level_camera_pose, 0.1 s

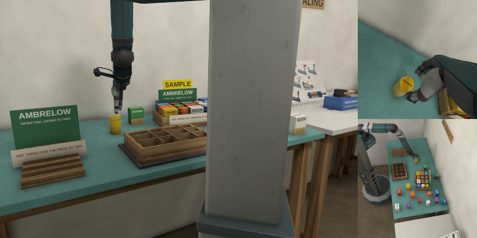R -250 217 1022, -11 99 -2, -17 1 99, 57, tips 15 11 124, 21 83 125, 4 83 126. Base. Camera 322, 0 25 97, 100 0 0
R438554505489599498483501599057t500500500i500500500m500500500 B500500500

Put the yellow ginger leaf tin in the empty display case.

R435559504489599498483501598057t500501500
